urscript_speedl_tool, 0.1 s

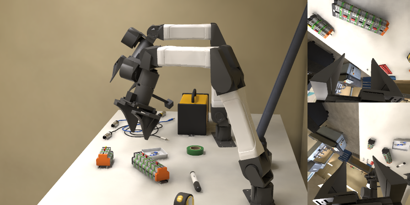R -131 398 1917, -46 65 -60, 81 58 1, 75. L -47 475 1556, -36 92 -17, 57 7 -82, 75. Camera 630, 0 24 97, 100 1 0

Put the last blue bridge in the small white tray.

halt
